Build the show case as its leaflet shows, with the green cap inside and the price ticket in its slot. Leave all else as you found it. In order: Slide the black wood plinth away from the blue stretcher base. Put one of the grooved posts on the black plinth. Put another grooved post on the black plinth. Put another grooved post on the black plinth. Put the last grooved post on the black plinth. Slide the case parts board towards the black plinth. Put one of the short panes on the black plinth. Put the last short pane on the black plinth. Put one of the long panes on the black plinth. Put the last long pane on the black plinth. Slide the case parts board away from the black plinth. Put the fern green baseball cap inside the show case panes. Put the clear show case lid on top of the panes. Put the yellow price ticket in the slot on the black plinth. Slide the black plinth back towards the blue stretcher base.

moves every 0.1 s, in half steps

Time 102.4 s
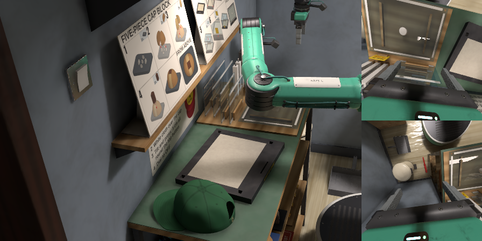C531 R617704739500600500464500407110e702663775 L551710658500600499464500407110e549673567

R500498498 L500498498
R500494498 L500494498
R501484496e496486499 L501486496e500488502
R503472497e496474499 L503472497e500476502
R503460497e496464501 L503460497e500466502
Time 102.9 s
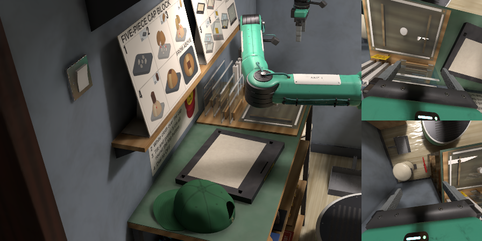C531 R617701739500600500464500407110e702660775 L551707658501600499464500407110e549670567

R502452499e496458501 L502452499e499458504
R500446498e496452501 L500446498e501452504
R500448498e496452499 L500448498e500454502
R501456496e496458499 L501456496e500460502
R501462496e496464501 L501464496e500466502
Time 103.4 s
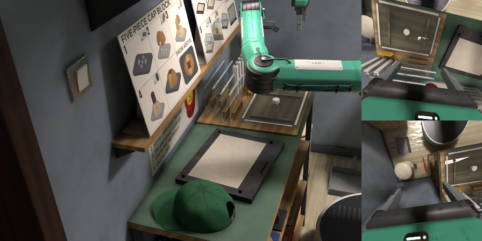C531 R617688739500600500464500407110e702648775 L551695658500600499464500407110e549658567

R501460496e496460501 L500460498e500464502
R500454498e496454501 L502454499e500458502
R502454499e498454500 L503454497e500456502
R503456497e496458499 L501456496e500458502
R501458496e496462501 L501460496e500464502
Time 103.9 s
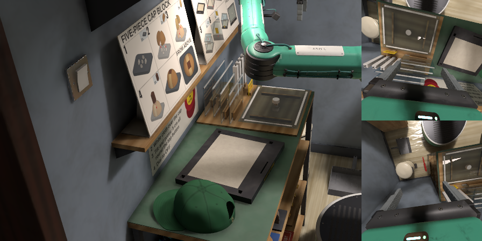C531 R617677739500600500464500407110e702637775 L551683658500600499464500407110e549647567

R501458496e496458501 L500460498e500462502
R500456498e496454499 L500456498e500458502
R502458499e496460499 L503458497e500462502
R503462497e496464501 L503462497e500466502
R501470496e498462501 L501470496e500468500
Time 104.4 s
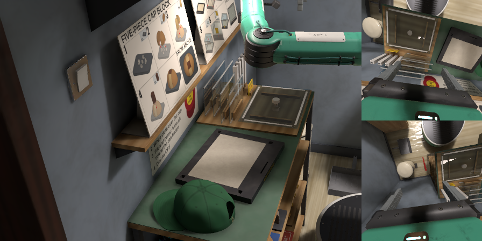C531 R617666739500600500464500407110e702627775 L551672658501600499464500407110e549636567

R501480496e496470501 L500480498e500476500
hold
hold
hold
hold
hold
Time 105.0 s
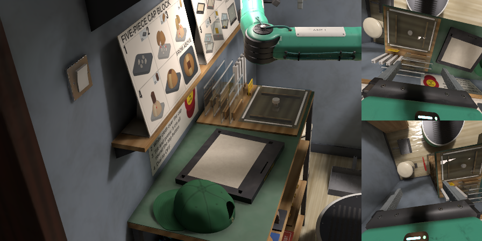C531 R617665739500600500464500407110e702623775 L551671658501600499464500407110e549633567

B500501500
L501498496 B500507501
B499517501
B499527502
B498537502
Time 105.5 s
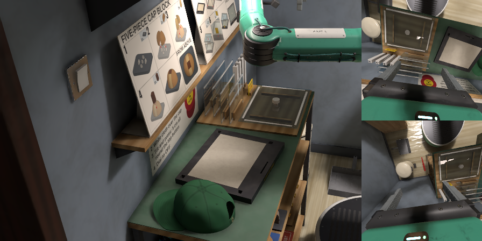C531 R615665733500600500464500407110e699623769 L549671652500600499464499407110e547633560

B498545503
B498552504
B498558504
B497563504
B497567505
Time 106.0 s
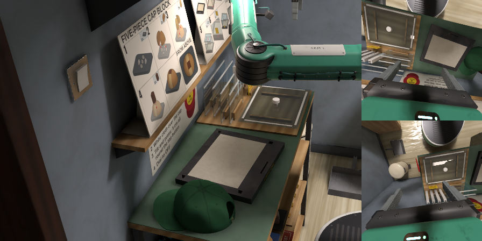C531 R603665705500600500465500406110e688623742 L539671622501600499465499406110e538633531

B497569505
B497569505
B497567505
R502498500 B497564505
B497560504
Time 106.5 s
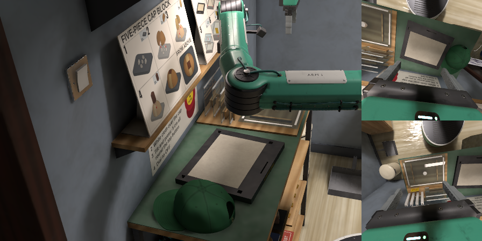C531 R590664668500600500467500406110e674623707 L527671585501600499467500406110e528633494

B497555504
B498548504
B498539503
B499530502
B499521502
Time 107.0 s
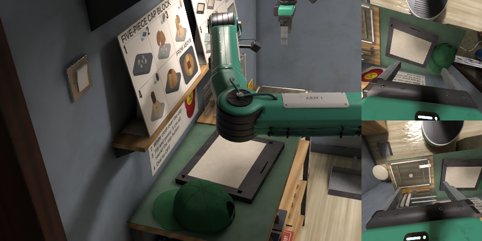C531 R581664644500600500468500405110e665623684 L519671559501600500468500405110e522633469

B499511501
hold
hold
hold
hold
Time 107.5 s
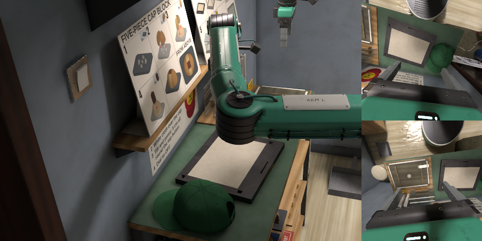C531 R581664642500600500468500405110e664623682 L519671558501600499468499405110e521633467

hold
hold
hold
hold
R496488507 L496488509e502482511
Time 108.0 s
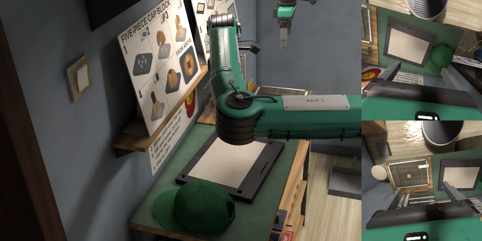C531 R581664642500600500468500405110e664623682 L519671557501600499468500405110e521633466

R487476519501500502500 L487478519501500502500e504458517
R476476537502500507500 L479482534501502504500
R469486552502502509493 L475498545501502504500
R462506563503502511500 L471522551502502507500
R456526570507502514476 L471546551504504509495
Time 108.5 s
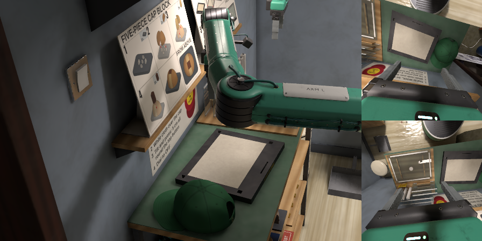C531 R574661653494600501468499405103e664623682 L513670568497600500467499406110e522628476

R451550573508502518500 L474576549507506514500
R451566575509502523476 L476598548508506518495
R451576575510504525500 L479612544509508521500
R453580575510504525475 L482614541509508521495
R453580575510502525500e504514501 L482616541509508521500
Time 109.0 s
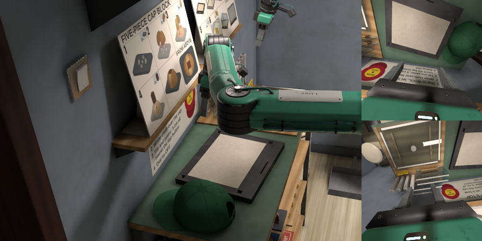C531 R560679674476597509465500406037e666630682 L506696581482598507461499408095e523640484

R451580575510502525489e498512501 L479614542511508521495
R451580575511504523500 L473604545510508519500
R454582569509502521500 L465592549510508517500
R459576558506502516500 L455588549509508515500
R466564545505502512500 L448588543507506514500
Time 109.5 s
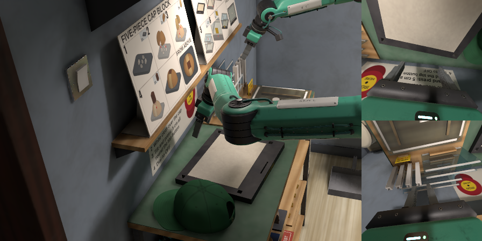C531 R547701693459590516463500407026e662634683 L497724594468593516455499411090e527654494

R474546529 L451584533507504512500
R485532513 L459580525506502508500
R491518504 L472562514
R496508501 L486542507501502502500
L494524501
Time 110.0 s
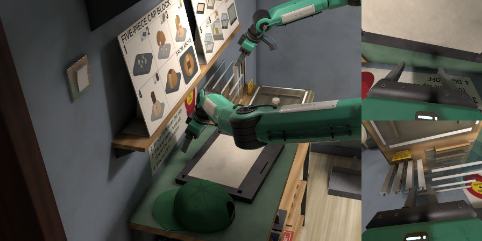C531 R543710698457589517463500407026e657636683 L487742600463591519453500412090e533665504

R501498496 L498514500
hold
hold
hold
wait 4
R501494494 L503496495
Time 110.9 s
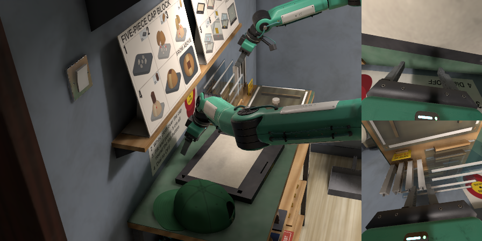C531 R543710698457588517463500407026e657636683 L487745601463591520453500412090e534666505

hold
L501496494
R503496497
hold
L502498499
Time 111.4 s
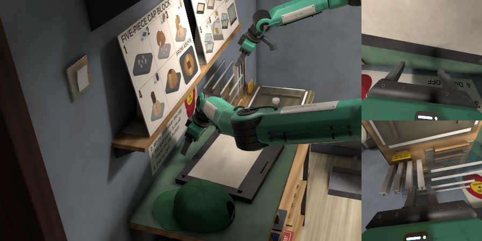C531 R543710697457588517463500407026e657636683 L487744600463591520453500412090e533666504

L502508499
L502522499
L505530497
L507530496
L518520492
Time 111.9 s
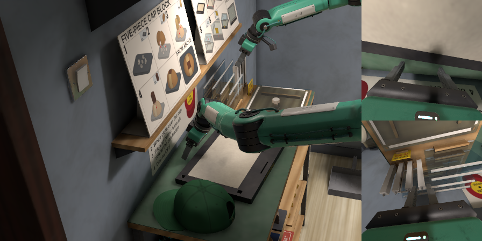C531 R543710697457588517463500407026e657636683 L487750600463591519453499412090e535669505

L528510488
L533502483
L538500480
L546502480
L545502482
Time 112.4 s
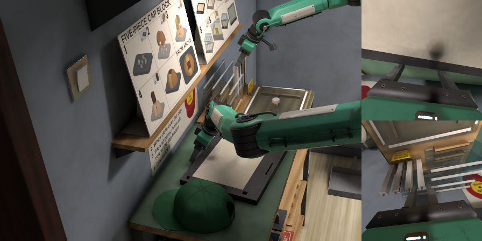C531 R543710697457588517463500407026e657636683 L495752597462590520453499412090e533669500

L545502482
L544502482
L544502482
L544502482
L545502482
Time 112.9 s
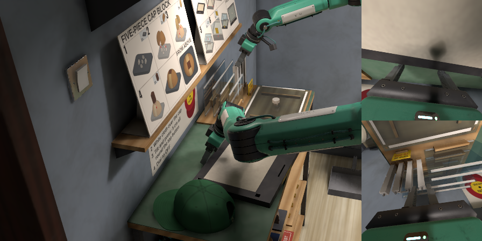C531 R543710697457588517463500407026e657636683 L505751593462590520453499412090e531669495

L544502480
L542502481
L539502485
L532502487
L523504489
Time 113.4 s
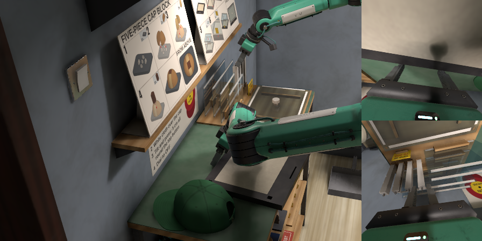C531 R543710697457588517463500407026e657636683 L513751590462590520453499412090e530669492

hold
L512504495
hold
hold
L505486497
L500470498e498494500
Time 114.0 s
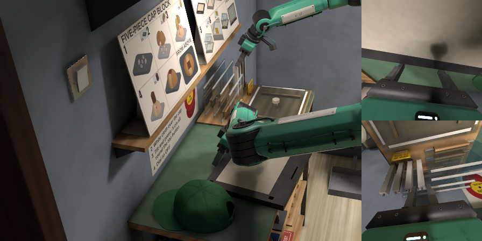C531 R543710697457588517463500407026e657636683 L514750590462591520452499412090e530668491

L492452498
L490448491500498498500
L498448475503496497500
R500498498 L509452453506494491500
L525450430511490480500
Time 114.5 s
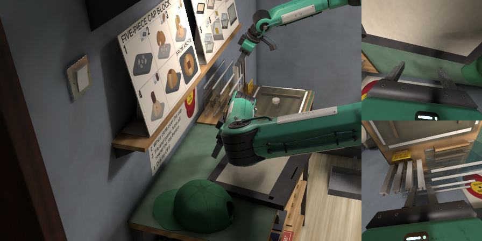C531 R543710698457588517463500407026e657636683 L514737583466592522456505410090e526663483

L536448410514484468504
L543448399519480457500
L546452396520476451500
L548456396523474448500
L547460400523474446506
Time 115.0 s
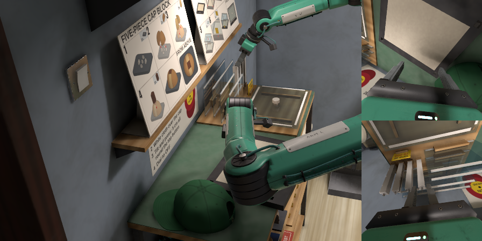C531 R543710697457588517463500407026e657636683 L526724557499593536484535408100e525662449

L546462404524474444500
L546466406524474444500
L543468410523474446500
L540468411523474446506
L540464411524474444500
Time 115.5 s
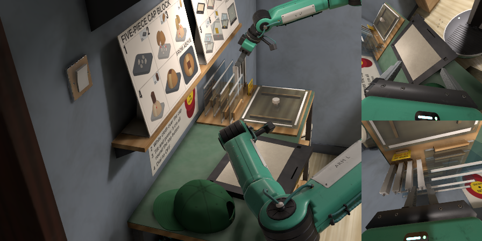C531 R543710697457588517463500407026e657636683 L538715533530576558528552419106e539665413

L538460411526474445500
L536456412526472445500
L536452410524472444504
L535450408523474446500
L536452404525474446500
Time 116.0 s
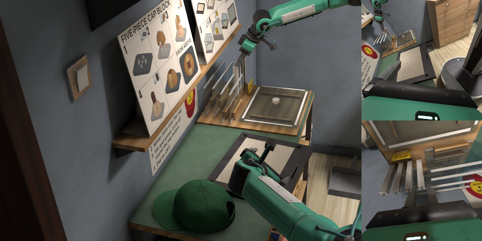C531 R543710697457588517463500407026e657636683 L547702509541541581570543443110e563660386

L536458395525474446500
L538466388523476450500
L538478386521478456500
L536490387518482461500
L532502395513488472500
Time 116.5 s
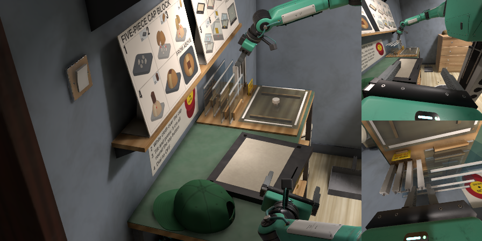C531 R543710697457588517463500407026e657636683 L557696483534512593591520464110e587639370

L529512408508492485500
L522518433504498493500e522478493
L515518456
L510514478
L505510487500500500500
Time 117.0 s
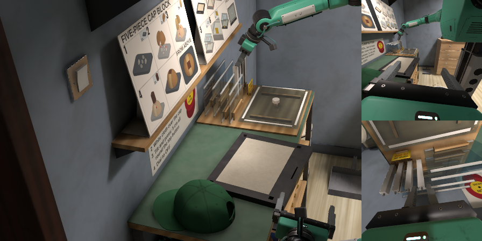C531 R543710697457588517463500407026e657636683 L562699467532506595593515467110e592631369

hold
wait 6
L504500501
hold
L502500500
L502500500
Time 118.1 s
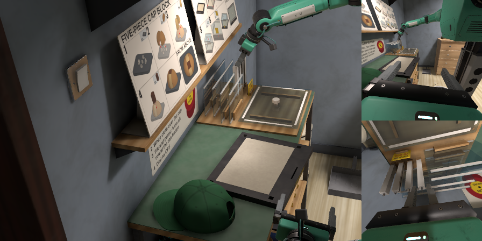C531 R543710697457588517463500407026e657636683 L562700467532506595593515468110e592632369

hold
R500500500
R495508503
R490516506500498500500
R486524507
R486530507
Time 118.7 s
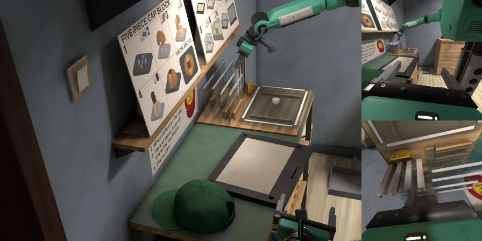C531 R541712698457588517464500407026e654637683 L562700467532506595593515468110e592632369

R488528507
R491522504
R493512502
R498506501
hold
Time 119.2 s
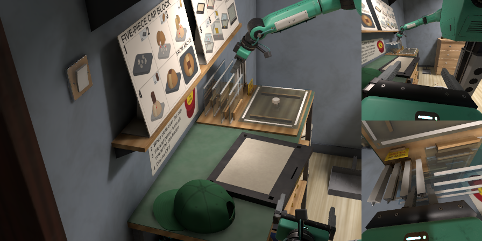C531 R538719700457588517464500407026e649639682 L562700467532506595593515468110e592632369

R502500499
R502500499500500500474
hold
hold
hold
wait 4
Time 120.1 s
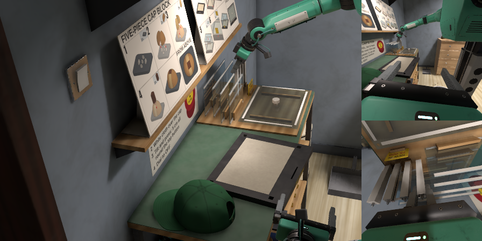C531 R538719700457589517464500407019e649639682 L562700467532506595593515468110e592632369

R501500502e494496501
Re494496501
hold
hold
hold
R502484500
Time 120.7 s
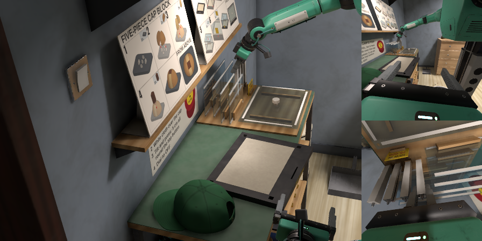C531 R538719700457589517464500407019e649638682 L562700467532506595593515468110e592632369

R504470499
R513460497
R525460492500502500500
R539462485500506500500
R548462479500510500500
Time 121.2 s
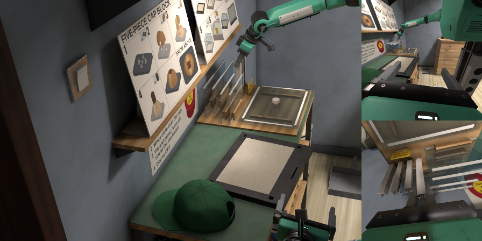C531 R542710698457589518462500408019e656636683 L562700467532506595593515468110e592632369

R555462468500512500500
R554460457500516500500
R540460446500520500500
R522460435500522500500
R500460418498526500500e473482500
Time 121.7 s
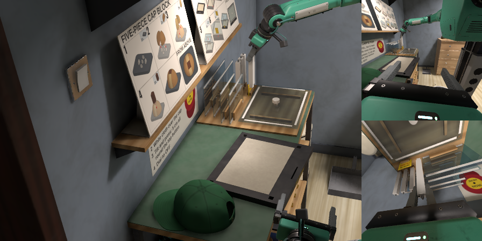C531 R554700686460588525448500415019e667635683 L562700467532506595593515468110e592632369

R479458402498532500500e438472499
R462460394500538500500
R452468392500542500500
R450476393500542500500
R454482394500542500500
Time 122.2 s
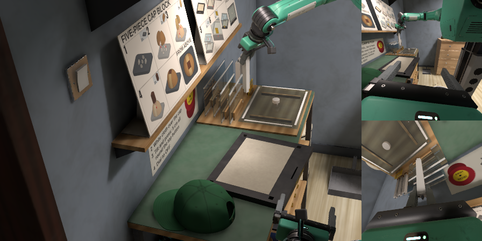C531 R544691659471588537421500438019e642628680 L562700467532506595593515468110e592632369

R457490397500542500500
R459496397500544500500
R461504392500546500500e367488439
R462510386500546500500
R465514382500546500500
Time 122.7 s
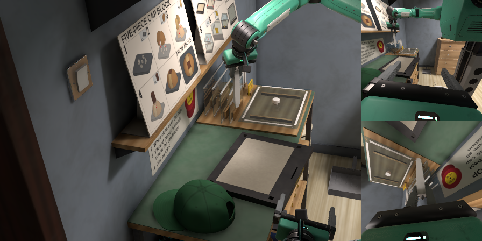C531 R533691630489588546403501475019e607625666 L562700467532506595593515468110e592632369

R467520381500546502500
R467524381500546502500
R469528383500544500500e400502393
R467528383500542500500e410498388
R465524382500540502500e420496382
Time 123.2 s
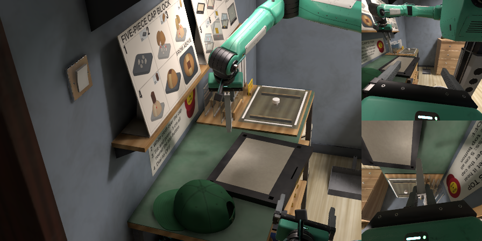C531 R523698598509588547402501517019e580627639 L562700466532506595593514468110e592632369

R462528384500536502500e432508383
R458526385500532502500e439522378
R455528388500528502500e449538379
R454528394500522502500
R460526412500512502500
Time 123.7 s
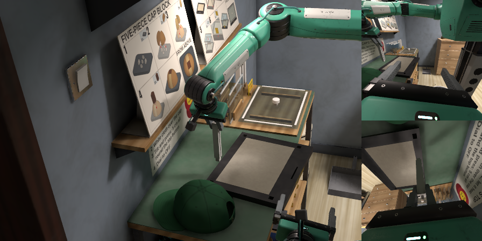C531 R511706566522588542411501545019e564634606 L562700466532506595593514468110e592632369

R470522431500504502500
R478522454
R485522470
R489514485
R496508493
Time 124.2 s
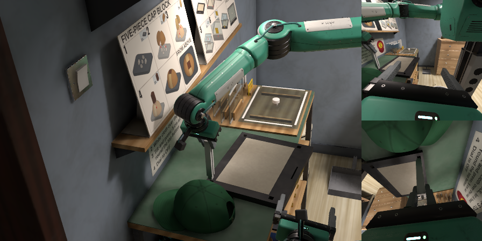C531 R505712554523588542412500547019e562640590 L562700466532506595593515468110e592632369

hold
hold
hold
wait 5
R503498503500502500500
hold
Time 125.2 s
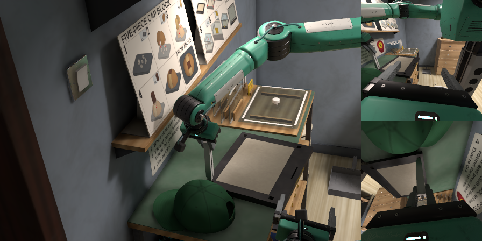C531 R505713553522588542412500547019e562641589 L562700466532506595593515468110e592632369

hold
hold
R506498501
R507502504
R506506508
R504508507
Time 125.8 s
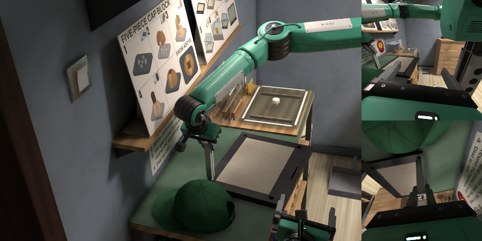C531 R505714554523588542412500547019e562641590 L562700466532506595593515468110e592632369

R505508505
R503508503
R504508501
R504508501
R504508501500500502500
